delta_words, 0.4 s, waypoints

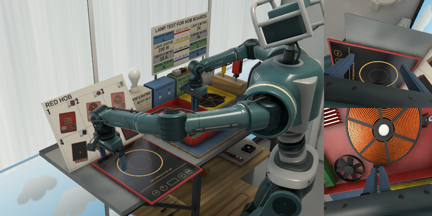R 161 909 1745, 1 100 0, -72 1 70, 7. L -181 864 1236, 12 98 13, -71 0 70, 110. Base. Camera 986, 0 46 89, 100 0 0

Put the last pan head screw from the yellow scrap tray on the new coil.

R right 1 down 8 tipaway 0 close 7 L right 0 B500500500
